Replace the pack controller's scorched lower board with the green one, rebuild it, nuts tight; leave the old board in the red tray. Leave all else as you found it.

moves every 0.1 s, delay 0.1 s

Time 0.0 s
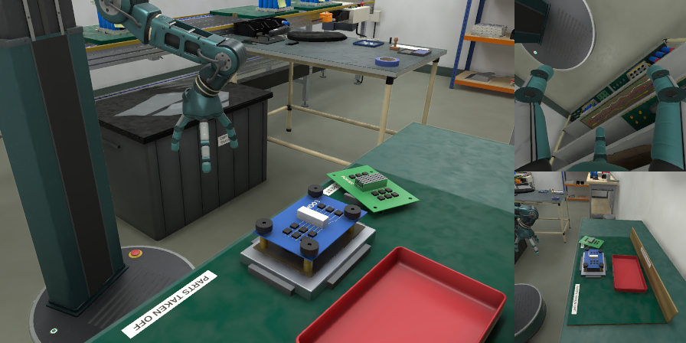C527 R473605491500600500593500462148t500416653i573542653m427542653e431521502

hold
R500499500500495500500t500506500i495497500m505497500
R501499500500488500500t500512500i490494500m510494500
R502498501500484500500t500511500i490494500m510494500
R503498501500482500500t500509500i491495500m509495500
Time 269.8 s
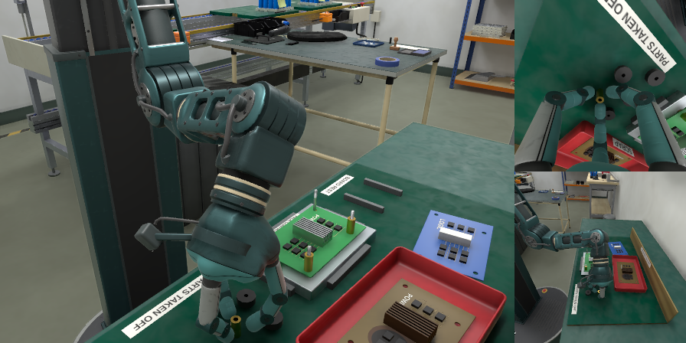C527 R498596348500600500552500585021t500482652i516509652m483510652e471548417

Rt500504500i496498500m503498500
Rt500504500i496498500m504498500
Rt500505500i496498500
Ri496498500m504498500
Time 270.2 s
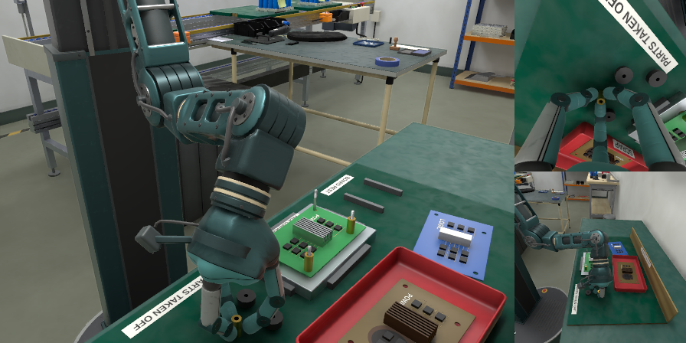C527 R498596348500600500552500585012t500487652i513507652m486508652e471548418

Rt500499500i499500500m504498500
Rt500502498i496498497m504498498
Rt500506497i492495495m507496496
Rt500508496i490494494m508495494
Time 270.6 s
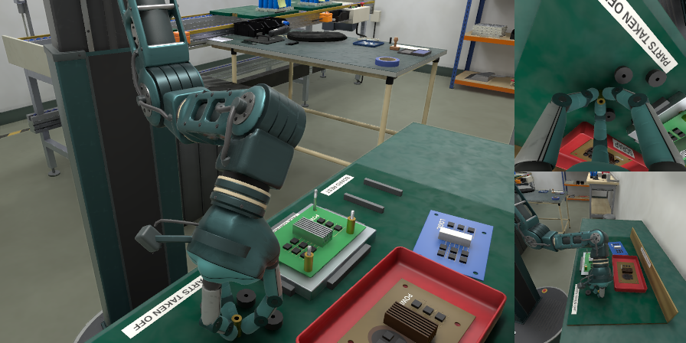C527 R498596348500600500552500585008t500488652i511506652m489507653e471548418

Rt500506497i493496496m506496496
hold
Rt500505498
hold
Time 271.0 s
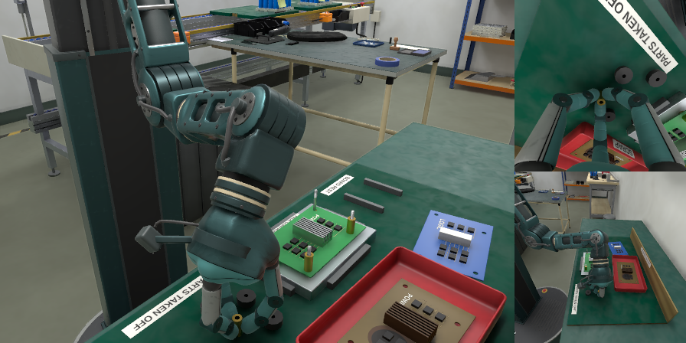C527 R498596348500600500552500585007t500490652i511506652m489507652e471548418

hold
R500491500500499500500
R500481500500497500500
R500475500500496500500
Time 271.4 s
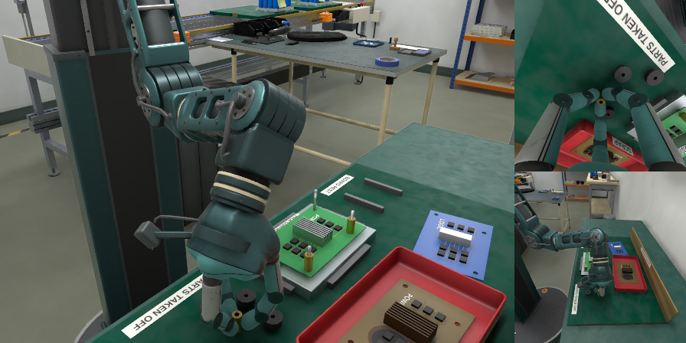C527 R498594348500600500551500586007t500490652i511506652m489507652e471548418

R500471500500495500500
R502469504500495500500
R505471510500495500500
R511481523500494500500
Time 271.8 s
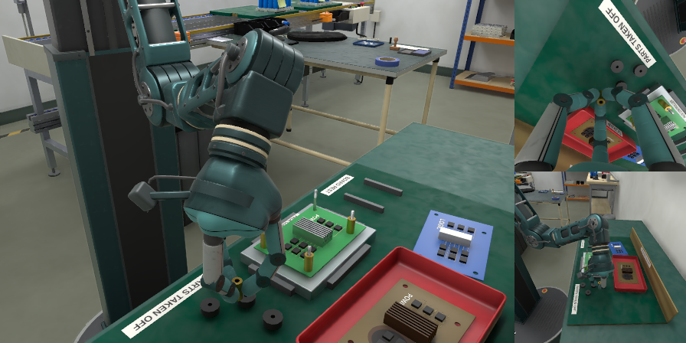C527 R499581350500600500545500589007t500490652i511506652m489507652e472547416

R517493535500494500500
R521499543500495500500t500507497i492495496m508495496
R523500546501495500500t500508496i491494495m509494495
R523501546501495500500i490494495
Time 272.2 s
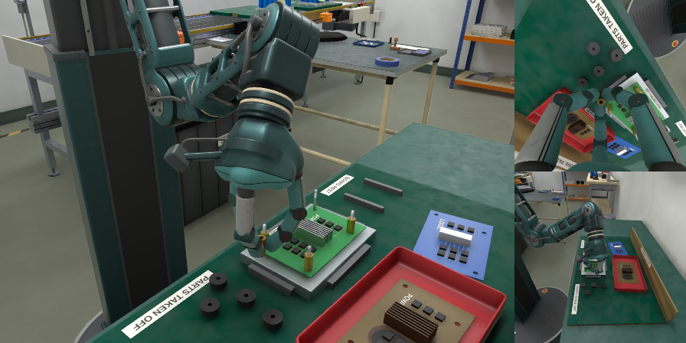C527 R507577365500600499537501593007t500490652i511506652m489507652e472549423

R523501546501495500500m510494494
R523502547501494500500
R523501547501494500500
R522501546500495500500
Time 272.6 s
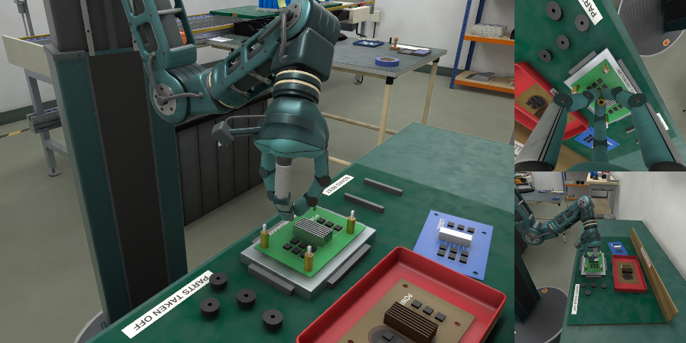C527 R517578386500600500529500596007t500490652i510506652m489506652e473551433

R521501545500495500500
R519501538501495500500
R516501531501494500500
R511500522501494500500
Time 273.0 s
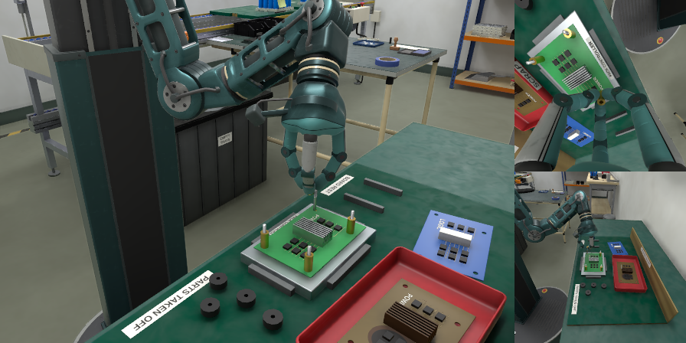C527 R526578404500600499521501598007t500490652i510506652m489506652e474552439

R506500514501495500500
R503500507
R501500502
hold
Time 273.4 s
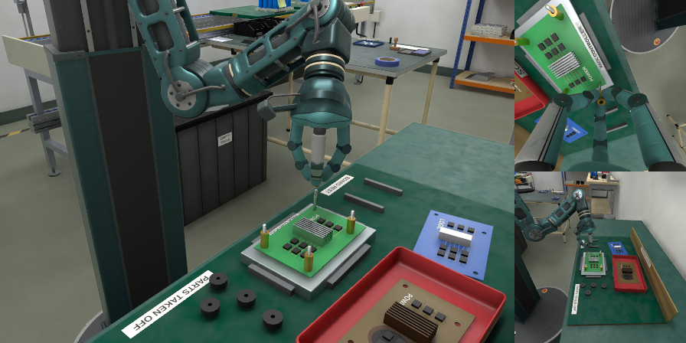C527 R529578410500600500516500599007t500490652i510506652m489506652e475552441

hold
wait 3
R500502499
R500504497
R500506498
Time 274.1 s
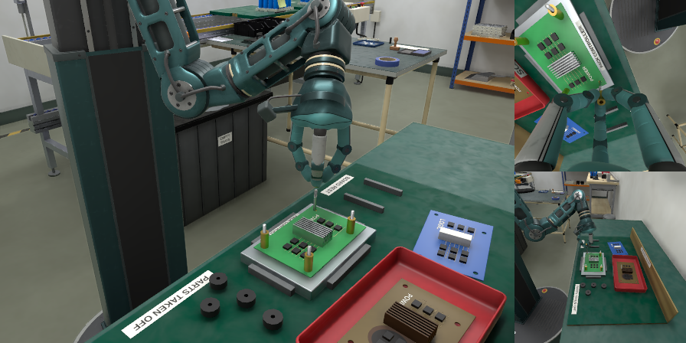C527 R529579409500600500516500599007t500490652i510506652m489506652e475552441

R500506499
R500505500
R500504500
R500503500
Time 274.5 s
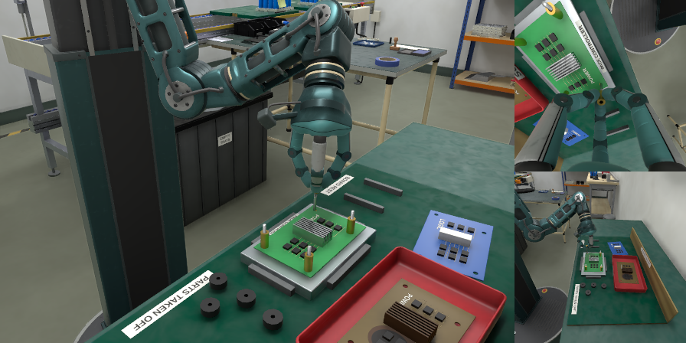C527 R529581409500600500516500599007t500490652i510506652m489506652e474552441

R500502500
hold
hold
hold
R500505500
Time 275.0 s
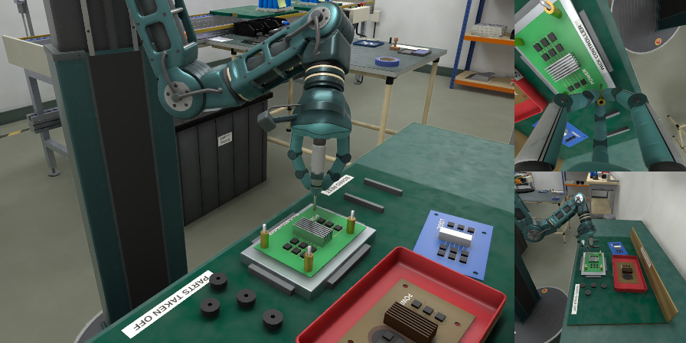C527 R529582409500600500516500599007t500490652i510506652m489506652e474552441

R500510500
R500513500
R500513500
R500512500
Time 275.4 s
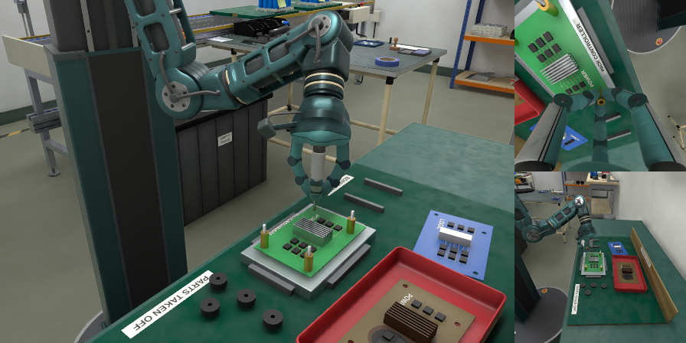C527 R529586409500600500516500599007t500490652i510506652m489506652e472552442

R500509500t500506497i492495496m507496496
R500506500t500502499i497498499m502499499
Rt500499500i501500500m499500500
Rt500499500i501501500
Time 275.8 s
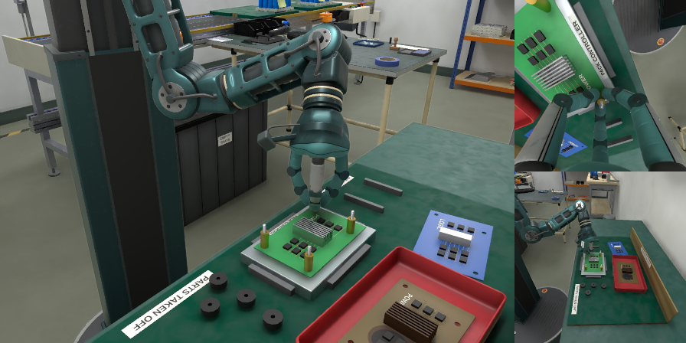C527 R529590409500600500516500599007t500490652i511506652m488507652e471553442

Ri500500499
Ri500500499
Rt500496500i503502500m497502500
Rt500492500i505503500m494503500
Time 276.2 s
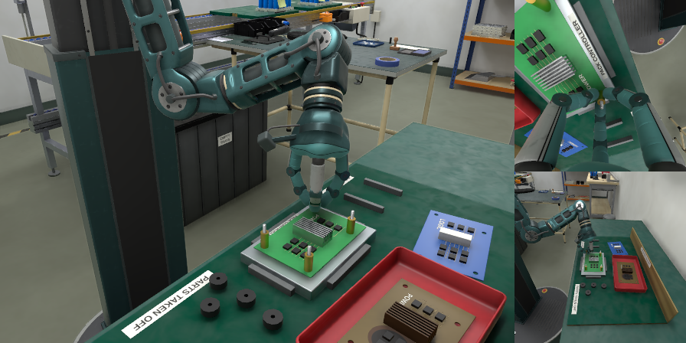C527 R529590409500600500516500599010t500488652i512507652m487507652e471553442

hold
Rt500496500m498501500
Ri501500500
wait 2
R500491500
